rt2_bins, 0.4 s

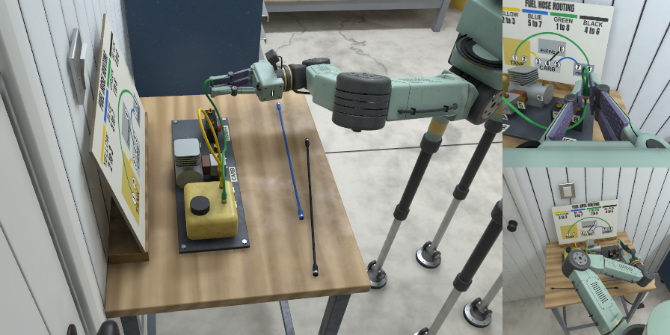R 695 -302 120, 98 -18 -2, -17 -98 11, 9. Base. Camera 1091 602 845, -34 -62 -70, -90 44 5

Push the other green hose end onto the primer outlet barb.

0 105 95 141 79 130 97 255 128 128 128
